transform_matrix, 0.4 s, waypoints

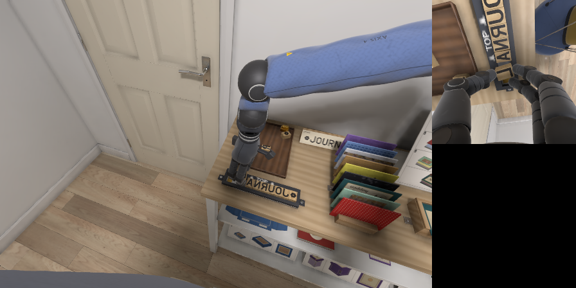R 544 125 69, 0 0 -100, -99 16 0, 28, tips 0 -27 176, 15 26 178, -15 21 177. Base. Camera 129 31 665, 61 29 -73, 43 -90 0
matrix: -0.161 -0.987 -0.003 0.544 -0.987 0.161 0.002 0.125 -0.001 0.003 -1.000 0.069; gripper: 0.028; thumb: 0.000 -0.027 0.176; index: 0.015 0.026 0.178; middle: -0.015 0.021 0.177
base: 0.000 0.000 0.000

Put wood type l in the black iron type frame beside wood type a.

matrix: -0.203 -0.979 -0.002 0.543 -0.979 0.203 0.004 0.125 -0.003 0.003 -1.000 0.066; gripper: 0.013; thumb: 0.000 -0.023 0.175; index: 0.015 0.021 0.177
